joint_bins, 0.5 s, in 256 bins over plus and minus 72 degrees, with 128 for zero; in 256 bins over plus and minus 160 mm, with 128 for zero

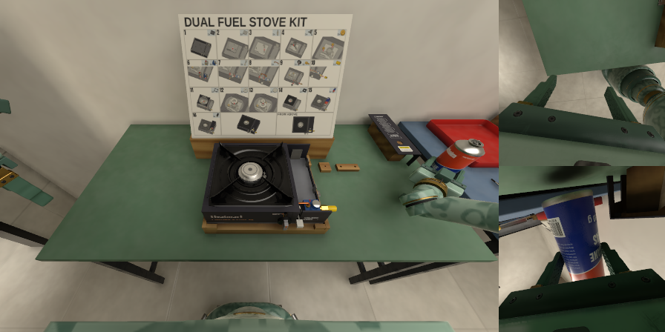R joints 72 67 -112 84 7 -93 -14, 518 -635 106, 63 -77 0, 77 63 0, 66. L joints 136 94 -112 124 145 -131 60, 334 431 256, 0 0 -100, -35 -94 0, 87. Torso joints 314. Base. Head 0 50. Camera 152 0 546, 64 0 -76, 0 -100 0

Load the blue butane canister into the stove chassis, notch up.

130 130 129 131 128 128 125 129 128 128 128 128 128 128 128 202 128 128 128 128 128 128
